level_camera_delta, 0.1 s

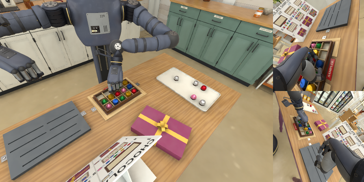R -372 336 364, 0 100 0, 98 0 -19, 0, tips 17 35 107, 18 58 108, 7 43 74, -10 40 66, -21 39 60. L -105 509 496, 0 100 0, 6 0 100, 20, tips 17 -22 106, 17 -71 108, 6 -43 72, -10 -40 64, -22 -41 55. Base. Camera 515, 3 72 69, 100 -4 0

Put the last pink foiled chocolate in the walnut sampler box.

R500500500500500500501t500500500i500500500m500501500r500500499l500501499 L500500500t500500500i500500499m500500502r500500502l500501504 B500500500
